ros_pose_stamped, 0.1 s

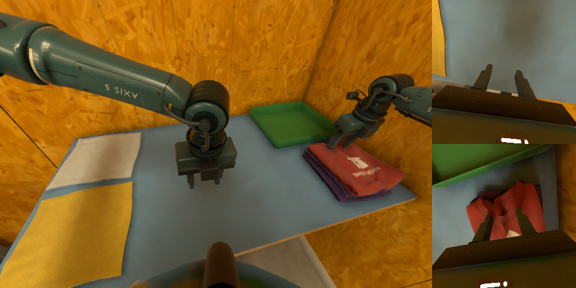R 549 -397 882, 16 3 -99, 22 -98 0, 50. L 360 35 922, 12 8 -99, 25 -97 -5, 49. Base. Camera 114 2 1247, 76 2 -65, 2 -100 0
right_pose: {position: {x: 0.5492, y: -0.3974, z: 0.8816}, orientation: {x: -0.991, y: -0.109, z: -0.084, w: 0.008}}
right_gripper: {position: 0.0498}
left_pose: {position: {x: 0.3601, y: 0.0352, z: 0.9220}, orientation: {x: -0.989, y: -0.125, z: -0.067, w: 0.033}}
left_gripper: {position: 0.0493}
base: {forward: 0.0000, left: 0.0000, turn_left: 0.000}

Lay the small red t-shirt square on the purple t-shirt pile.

right_pose: {position: {x: 0.5492, y: -0.3974, z: 0.8696}, orientation: {x: -0.991, y: -0.109, z: -0.083, w: 0.008}}
right_gripper: {position: 0.0528}
left_pose: {position: {x: 0.3601, y: 0.0353, z: 0.9220}, orientation: {x: -0.989, y: -0.125, z: -0.067, w: 0.033}}
